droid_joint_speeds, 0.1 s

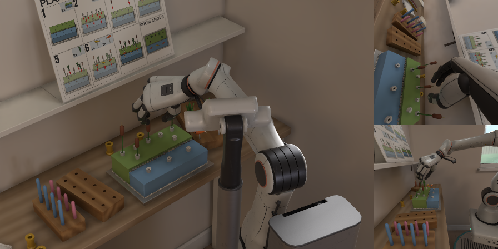R joints 6 -21 115 29 61 -120, 543 77 191, 54 -9 -84, 34 93 12, 34, tips 21 39 177, 34 95 178, 9 94 178, -14 57 94, -30 55 84. Torso joints 301. Base. Camera -924 669 1292, 74 -35 -58, -43 -90 0

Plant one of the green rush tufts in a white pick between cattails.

[0.67, 0.26, -0.32, -0.21, 0.87, -0.36, 0.75, 0.000, 0.000, 0.000, 0.000, 0.000, 0.000, 0.000, 0.000, 0.000, 0.000, 0.000, 0.000, 0.000, 0.000, 0.000, 0.000, 0.000, 0.000, 0.00]
